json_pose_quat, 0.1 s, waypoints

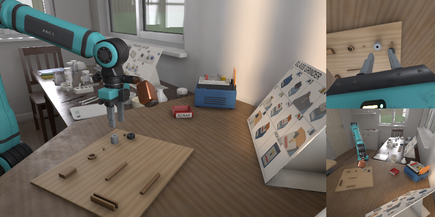R 572 -30 88, -1 1 -100, 19 98 0, 40. Base. Camera 884 -707 414, -21 91 -36, 98 22 0
{"arm": {"position": [0.572, -0.030, 0.088], "rotation": [0.006, -0.097, -0.995, -0.002], "gripper": 0.040}, "base": [0.000, 0.000, 0.000]}

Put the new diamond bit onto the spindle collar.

{"arm": {"position": [0.562, -0.040, 0.070], "rotation": [0.002, -0.083, -0.997, 0.000]}}
